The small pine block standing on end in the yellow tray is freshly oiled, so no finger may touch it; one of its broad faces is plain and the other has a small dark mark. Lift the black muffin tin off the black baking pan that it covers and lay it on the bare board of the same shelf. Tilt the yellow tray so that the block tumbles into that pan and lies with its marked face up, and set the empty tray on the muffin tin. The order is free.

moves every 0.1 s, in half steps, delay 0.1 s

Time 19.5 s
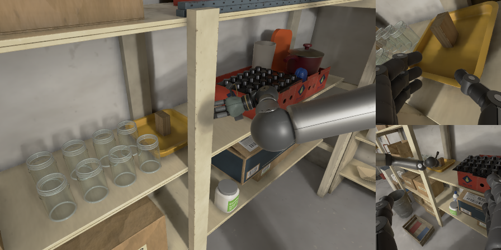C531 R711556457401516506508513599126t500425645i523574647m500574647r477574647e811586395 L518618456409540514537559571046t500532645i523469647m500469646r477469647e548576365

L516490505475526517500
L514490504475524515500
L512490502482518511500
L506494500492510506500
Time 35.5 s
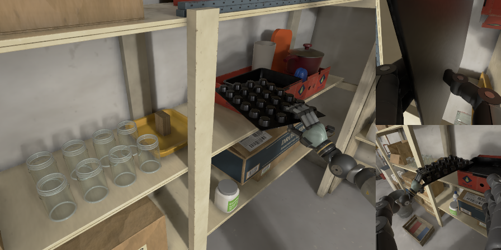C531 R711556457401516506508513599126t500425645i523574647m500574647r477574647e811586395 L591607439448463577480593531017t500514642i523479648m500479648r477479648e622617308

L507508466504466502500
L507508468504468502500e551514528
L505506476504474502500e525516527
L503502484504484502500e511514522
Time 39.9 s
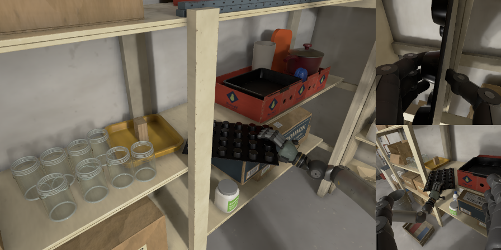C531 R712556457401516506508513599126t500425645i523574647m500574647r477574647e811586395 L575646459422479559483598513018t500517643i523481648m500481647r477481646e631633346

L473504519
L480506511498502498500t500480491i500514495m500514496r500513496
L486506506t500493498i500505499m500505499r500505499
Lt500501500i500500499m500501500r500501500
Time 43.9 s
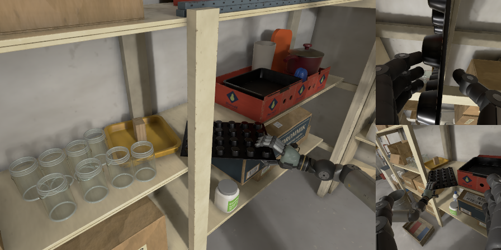C531 R711556457401516506508513599126t500425645i523574647m500574647r477574647e811586395 L570647442413496549496600501040t500530645i523472647m500472646r477472647e635631335

L498500498500500498500t500496500i500505500m500504500r500505500
Lt500496500i500499500m500499500r500499500
Lt500496500i500499500r500499500
Lt500496500
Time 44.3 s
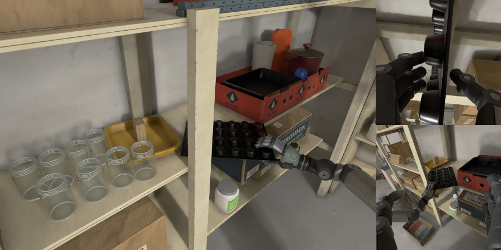C531 R712556457401516506508513599126t500425645i523574647m500574647r477574647e811586395 L570647442413497549497600501033t500525645i523474647m500474647r477474647e635630335

Lt500496500
Lt500496500
Lt500496501
Lt500496501
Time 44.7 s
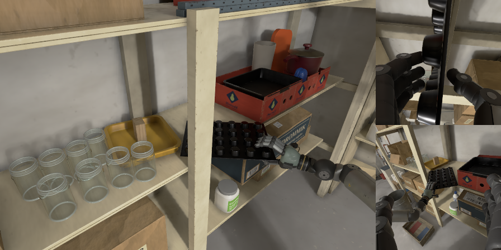C531 R712556457401516506508513599126t500425645i523574647m500574647r477574647e811586395 L570647442413497549497600501030t500521645i523473647m500473647r477473647e635630335

Lt500495500
Lt500494500
Lt500494500
Lt500495500
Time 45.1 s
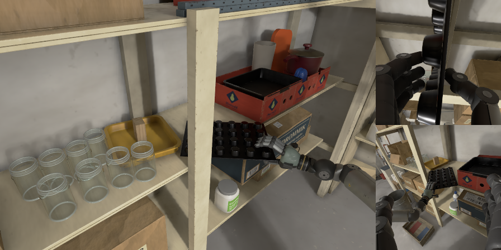C531 R712556457401516506508513599126t500425645i523574647m500574647r477574647e811586395 L570647442413497549497600501025t500515645i523473647m500473647r477473647e635630335

Lt500494500
Lt500495498i500504499m500503499r500503499
Lt500485492i500510497m500509498r500510497
Lt500476485i500516495m500515496r500516495
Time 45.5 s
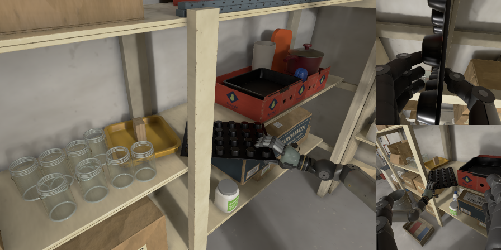C531 R712556457401516506508513599126t500425645i523574647m500574647r477574647e811586395 L570647442413497549497600501021t500512645i523474647m500473646r477473647e635630335

Lt500473483i500518495m500517495r500518495
hold
hold
L504498496502500502500t500474484
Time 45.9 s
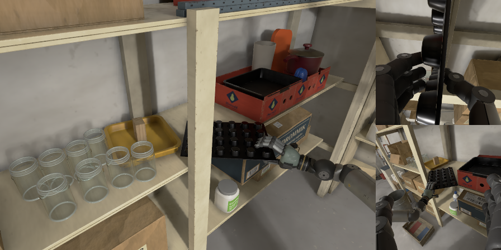C531 R711556457401516506508513599126t500425645i523574647m500574647r477574647e811586395 L570647442413497549497600501018t500510644i523475646m500475646r477475646e635630335

L508496496504500506500
L514492496506500508500
L518486495508502512500
L516478493509502516500
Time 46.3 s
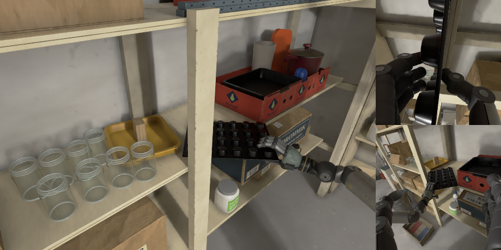C531 R711556457401516506508513599126t500425645i523574647m500574647r477574647e811586395 L572646442413491549492600504018t500510644i523475647m500475646r477475646e636631335

L510468492509504518500
L502458496511504518500
L496454496513506520500t500477487i500520493m500518494r500519494e474500499
L492456494513508520500e464498493
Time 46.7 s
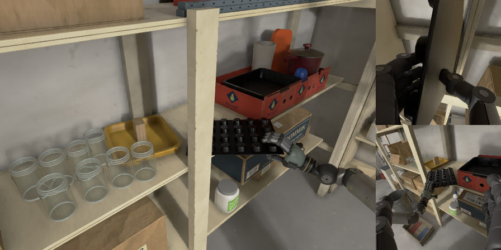C531 R711556457401516506508513599126t500425645i523574647m500574647r477574647e811586395 L574639441416478550481597512018t500508642i523473648m500473647r477473647e635630334

L486462492511512518500
L478472489510520514500
L472480487508528510500t500478489m500519493r500520493
L467488485506534508500
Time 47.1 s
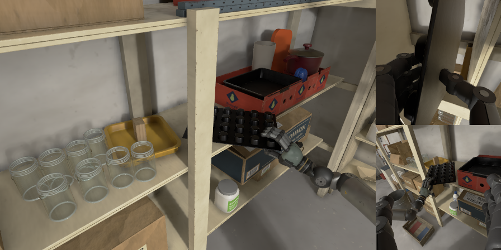C531 R711556457401516506508513599126t500425645i523574647m500574647r477574647e811586395 L571633440426467558474594520018t500508642i523473648m500473647r477473647e627629330

L464492489504536506500
L462492497502536504500
L460492507502536502500
L457494515502536502500t500479490i500521492
